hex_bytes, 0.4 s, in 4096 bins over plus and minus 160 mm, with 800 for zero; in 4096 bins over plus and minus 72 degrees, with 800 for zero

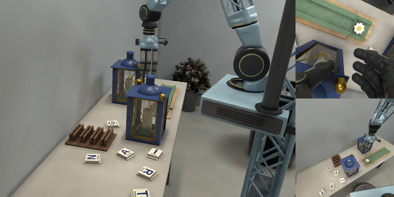R 24 433 1458, 0 100 -5, 12 -5 -99, 35, tips 0 -31 176, 30 27 178, 0 28 178, -30 28 178. Camera 651, 3 38 92, 100 -7 0

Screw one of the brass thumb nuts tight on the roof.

7FC811725800800800C6A800800800800800800800800800800800800
